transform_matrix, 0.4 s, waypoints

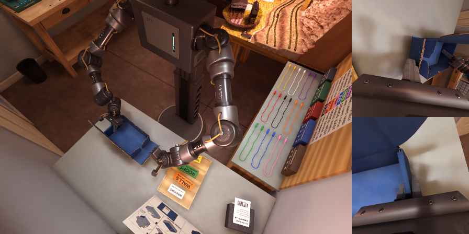R 546 -114 25, 42 0 -91, 0 -100 -1, 9. L 535 225 81, 13 -61 -78, -10 -79 60, 0. Base. Camera 663 536 1088, -36 -32 -88, -63 78 -3
right matrix: 0.909 -0.001 0.417 0.546 -0.003 -1.000 0.004 -0.114 0.417 -0.005 -0.909 0.025; gripper: 0.009
left matrix: 0.986 -0.102 0.134 0.535 0.002 -0.791 -0.612 0.225 0.168 0.604 -0.779 0.081; gripper: 0.000
base: 0.000 0.000 0.000

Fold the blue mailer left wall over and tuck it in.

right matrix: 0.892 -0.003 0.452 0.548 -0.005 -1.000 0.003 -0.115 0.452 -0.005 -0.892 0.019; gripper: 0.007
left matrix: 0.981 -0.117 0.153 0.537 0.002 -0.786 -0.619 0.210 0.193 0.607 -0.771 0.093
base: 0.000 0.000 -0.001
